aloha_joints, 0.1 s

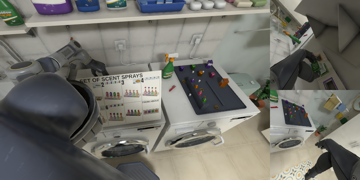R joints 95 50 -58 131 62 -101 11, 344 -341 255, 0 0 -100, 100 0 0, 96, tips 15 -12 123, 21 106 124, 4 106 125, -13 107 122, -28 104 102. L joints 86 79 -100 47 126 -82 -104, 372 566 103, 0 0 -100, -53 85 0, 26, tips 16 -25 124, 24 -66 125, 7 -66 125, -10 -43 56, -22 -42 51. Torso joints 670. Base. Head 39 52. Camera 91 49 674, 48 39 -79, 63 -78 0
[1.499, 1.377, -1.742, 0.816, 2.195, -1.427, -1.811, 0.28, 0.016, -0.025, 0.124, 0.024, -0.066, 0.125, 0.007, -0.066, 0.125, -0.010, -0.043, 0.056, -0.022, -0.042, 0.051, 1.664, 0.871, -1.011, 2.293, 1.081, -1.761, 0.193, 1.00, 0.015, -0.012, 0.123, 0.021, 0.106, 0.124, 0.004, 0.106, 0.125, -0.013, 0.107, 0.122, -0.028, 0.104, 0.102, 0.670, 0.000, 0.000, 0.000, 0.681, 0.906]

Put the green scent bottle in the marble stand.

[1.490, 1.368, -1.741, 0.802, 2.190, -1.426, -1.821, 0.12, 0.018, -0.049, 0.117, 0.022, -0.055, 0.122, 0.006, -0.055, 0.120, -0.011, -0.043, 0.056, -0.021, -0.042, 0.051, 1.664, 0.871, -1.011, 2.292, 1.081, -1.761, 0.193, 1.00, 0.015, -0.012, 0.123, 0.021, 0.106, 0.124, 0.004, 0.106, 0.125, -0.013, 0.107, 0.122, -0.028, 0.104, 0.102, 0.670, 0.000, 0.000, 0.000, 0.681, 0.906]
